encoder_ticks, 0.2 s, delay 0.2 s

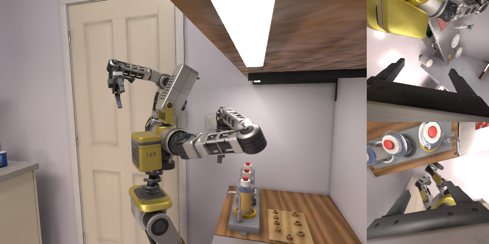R joints 116 66 -83 140 -55 98 120, 236 -203 273, -7 6 -100, -67 -75 0, 90. L joints 166 -8 -3 93 131 -98 -10, -171 34 558, 2 -64 -76, -1 -77 64, 110. Torso joints 399. Base. Camera -388 -1147 586, 41 90 -12, 91 -42 -2
3371,2801,1100,3641,1427,3165,3415,90,3933,1960,2018,3105,3540,931,1938,110,399,0,0,2048

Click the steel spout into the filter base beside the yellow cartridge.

done
